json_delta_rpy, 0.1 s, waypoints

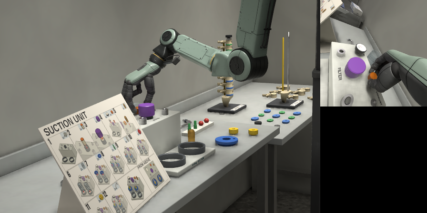R 541 -105 164, 4 3 -100, 83 56 5, 19, tips 20 37 148, 31 74 150, 8 76 149, -14 52 67. Base. Camera -186 1564 568, 35 -91 -22, -93 -35 -4

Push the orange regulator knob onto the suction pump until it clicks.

{"arm": {"position": {"x": -0.4, "y": -0.2, "z": -21.3}, "rotation": {"roll": -0.2, "pitch": 0.5, "yaw": 0.0}, "grip": 0.02, "thumb": {"thumb_x": 5.2, "thumb_y": 38.2, "thumb_z": -17.1}, "index": {"index_x": -3.5, "index_y": -18.9, "index_z": -6.9}, "middle": {"middle_x": -0.5, "middle_y": -18.4, "middle_z": -7.8}, "ring": {"ring_x": 0.0, "ring_y": 0.0, "ring_z": -0.5}}, "base": {"forward": -0.1, "left": 0.0, "turn_left": 0.0}}
